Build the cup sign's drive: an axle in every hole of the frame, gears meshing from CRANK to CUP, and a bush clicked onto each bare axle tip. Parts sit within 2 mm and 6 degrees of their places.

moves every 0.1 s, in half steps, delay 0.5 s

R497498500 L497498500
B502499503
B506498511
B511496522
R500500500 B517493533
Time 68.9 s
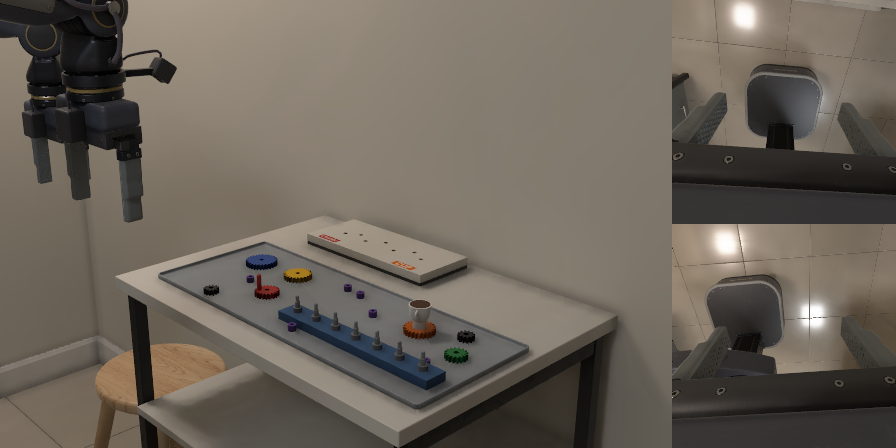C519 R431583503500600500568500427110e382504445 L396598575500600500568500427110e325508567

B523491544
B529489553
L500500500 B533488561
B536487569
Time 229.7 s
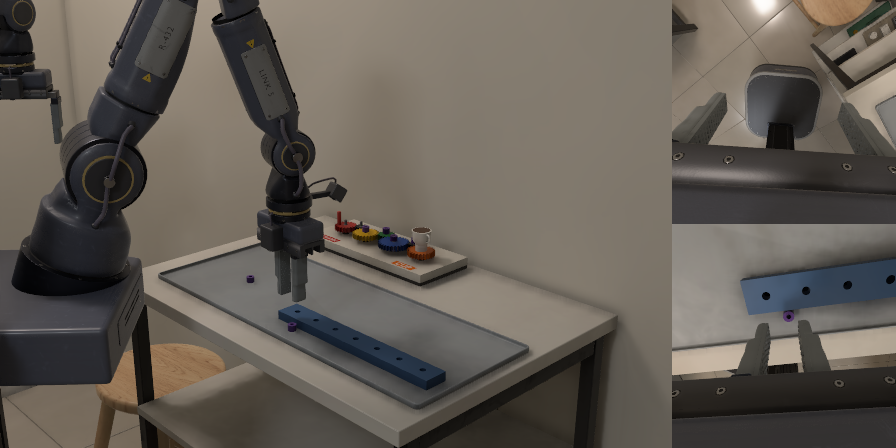C519 R481642570500600500564500424027e457509561 L357598651500600500600500502110e316508592

R500534497
R498538499
R498526499501498498500
R497514498
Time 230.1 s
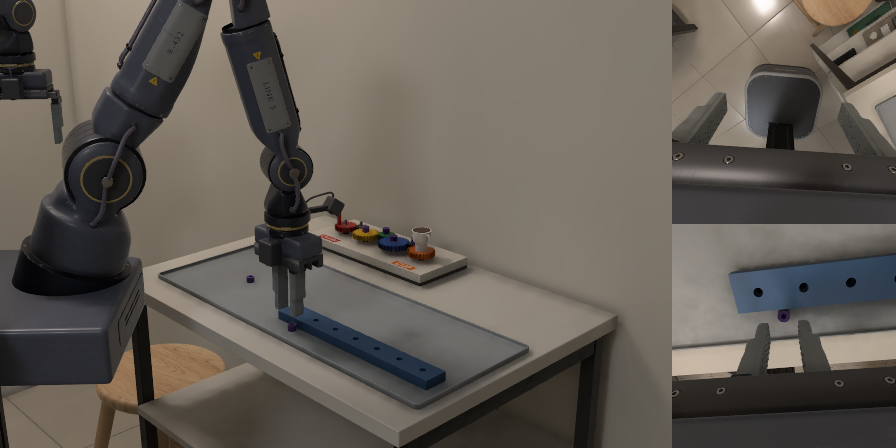C519 R481646569499600500566501425027e462512562 L358598651500600500600500502110e316508592

R497504498
hold
hold
R498498499500500500473
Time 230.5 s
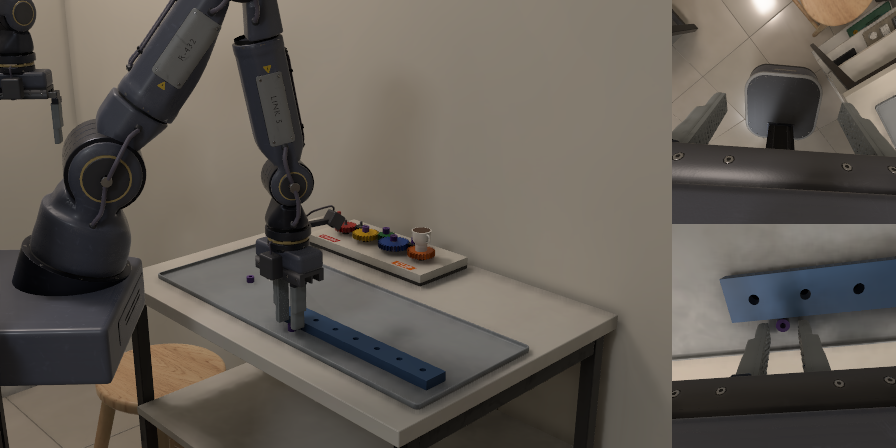C519 R481652569499600500566500425027e467516564 L358598651500600500600500502110e316508592

hold
hold
hold
hold
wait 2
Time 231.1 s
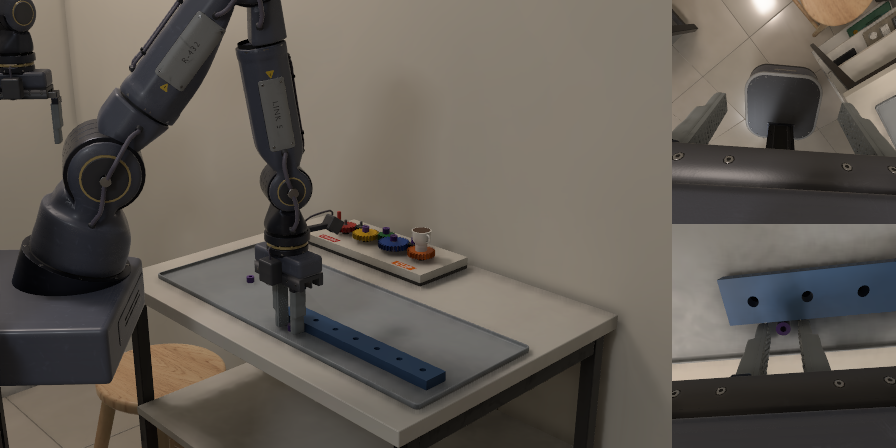C519 R481653569500600500566500425027e469517564 L358598651500600500600500502110e316508592

hold
R498492499
R498478499
R499456502500498500500
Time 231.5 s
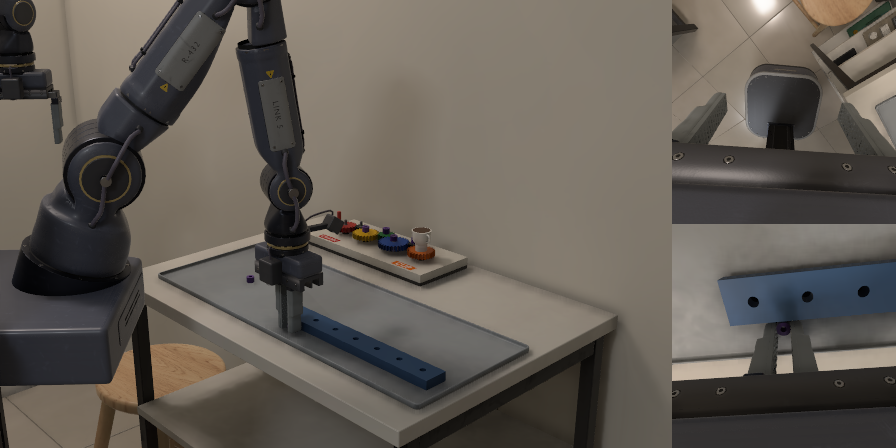C519 R481653569500600500566500425012e469517565 L358598651500600500600500502110e316508592

R501434508500494500500
R508426529500490500500
R518432555500488500500
R525452578500488500500
R529474593500490500500
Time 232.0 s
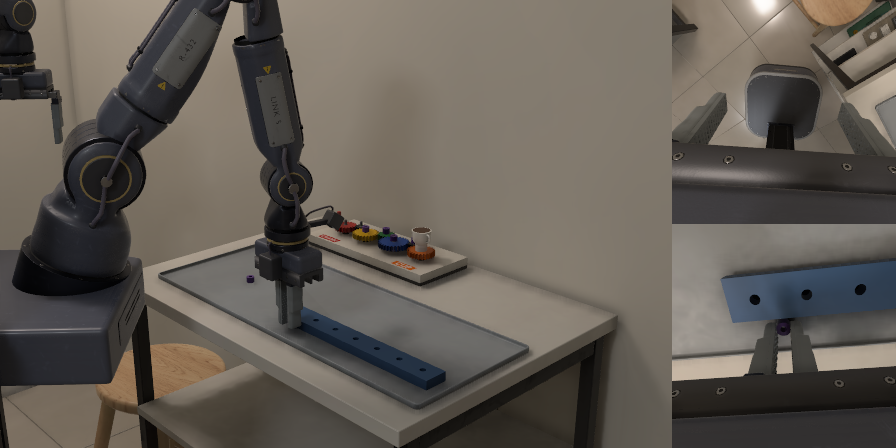C519 R481651569500600500566500425012e468516564 L358598651500600500600500502110e316508592

R531490600500490500500
R531496600500488500500e537524531
R531498600501488498500
R531498600501490498500
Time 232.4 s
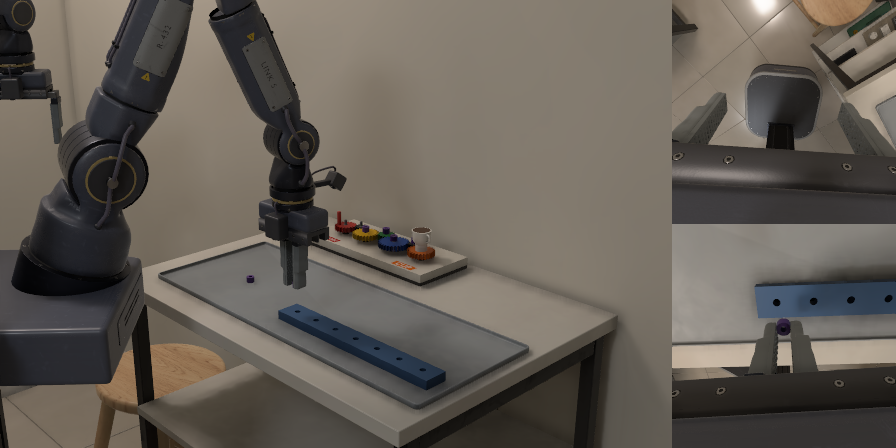C519 R484636579500600500572500431012e454507561 L357598651500600500600500502110e316508592

R530498602503488500500
R531498600502488501500
R531500600500488500500
R530498602501490498500
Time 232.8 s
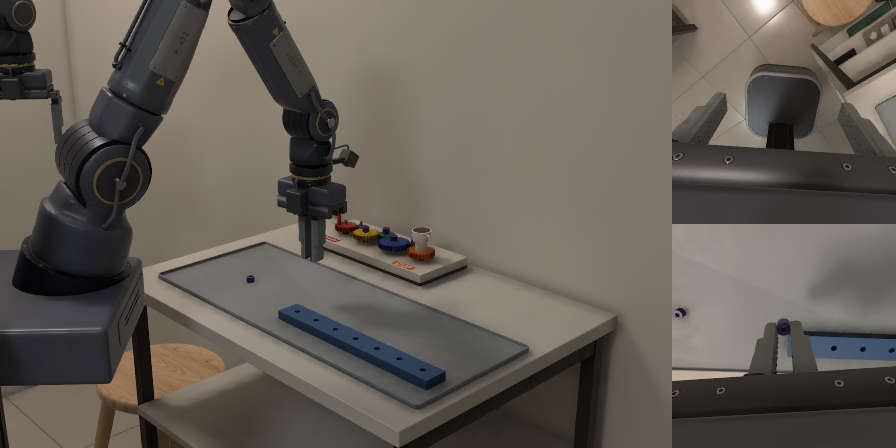C519 R490635598500600499577500436012e458510566 L358598651500600500600500502110e316508592

R529498599501490498500
R531498600501488498500
R529500599501488498500
R529498599501490498500
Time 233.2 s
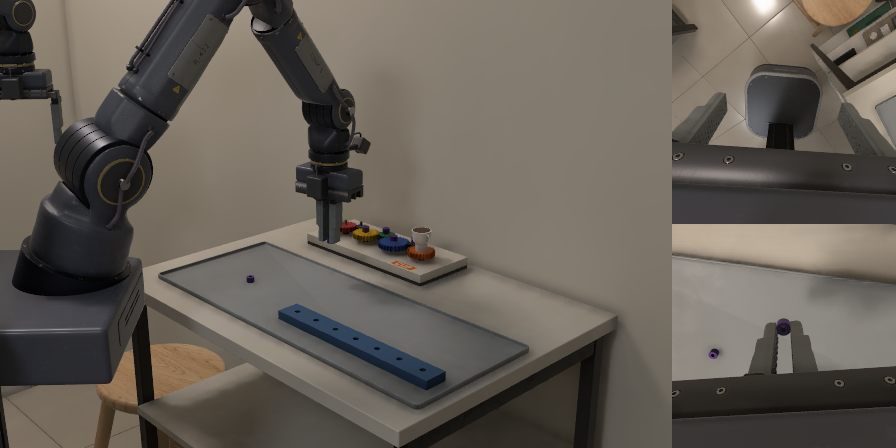C519 R497635619499600500582500443012e466517575 L358598651500600500600500502110e316508592

R529498599502490501500
R529500593502488501500
R525506578501488498500
R517510559501490498500
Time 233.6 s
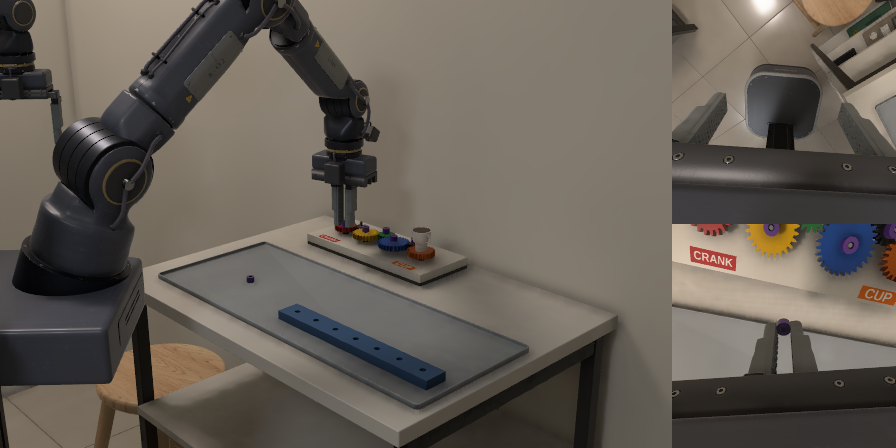C519 R504635641500600499586500450012e471526587 L358598651500600500600500502110e316508592

R510510533501494498500
R505504514
hold
hold
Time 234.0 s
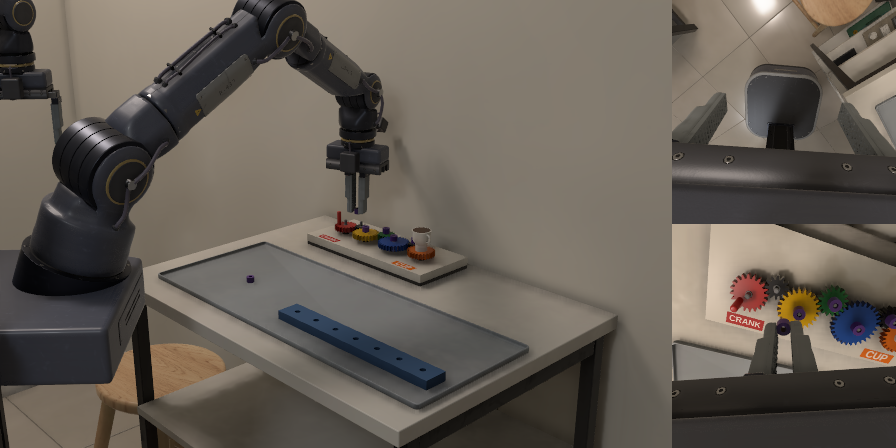C519 R510635661499600500590501457012e474539600 L358598651500600500600500502110e316508592

hold
R495504491
R491510483
R492514484
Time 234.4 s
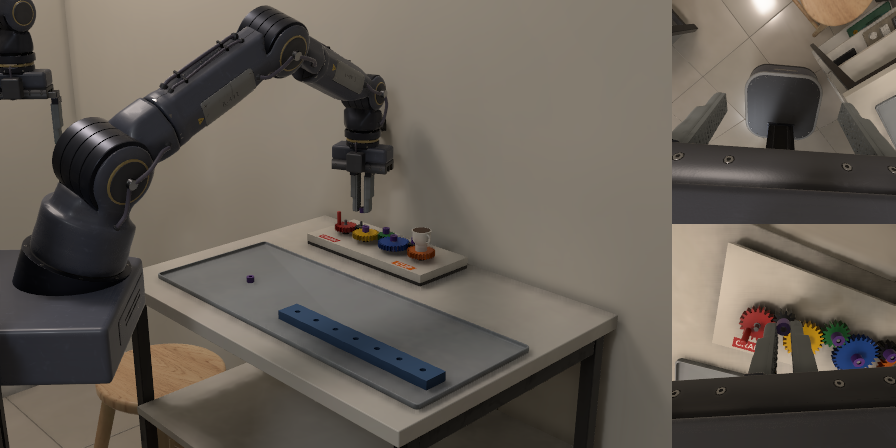C519 R512637667500600500592500460012e475547606 L358598651500600500600500502110e316508592

R496514492
R498514496
R497512498
R497510498
R500510497
